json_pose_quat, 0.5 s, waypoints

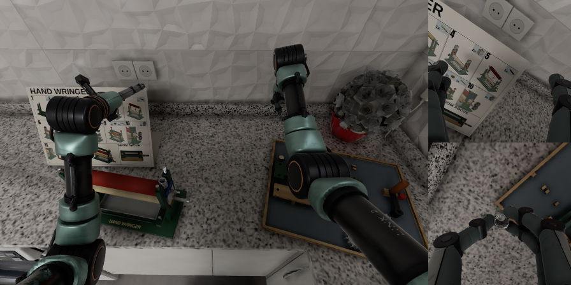R 694 -253 175, 16 -23 -96, -82 -58 0, 11, tips 0 -14 146, 12 13 146, -12 14 147. L 633 288 284, 87 7 -49, 30 -87 40, 126, tips 0 75 145, 12 -74 147, -12 -74 147. Base. Head 0 49. Camera 133 2 657, 66 0 -75, 0 -100 0
{"right": {"position": [0.694, -0.253, 0.175], "rotation": [0.066, 0.879, -0.455, 0.127], "gripper": 0.011, "thumb": [0.000, -0.014, 0.146], "index": [0.012, 0.013, 0.146], "middle": [-0.012, 0.014, 0.147]}, "left": {"position": [0.633, 0.288, 0.284], "rotation": [0.098, 0.829, 0.237, 0.496], "gripper": 0.126, "thumb": [0.000, 0.075, 0.145], "index": [0.012, -0.074, 0.147], "middle": [-0.012, -0.074, 0.147]}, "base": [0.000, 0.000, 0.000], "head": [0.001, 0.850]}

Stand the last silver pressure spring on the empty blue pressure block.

{"right": {"position": [0.695, -0.244, 0.272], "rotation": [0.067, 0.879, -0.455, 0.127], "gripper": 0.000, "thumb": [0.000, -0.008, 0.143], "index": [0.012, 0.009, 0.144], "middle": [-0.012, 0.007, 0.144]}, "left": {"position": [0.633, 0.287, 0.384]}, "head": [-0.002, 0.850]}
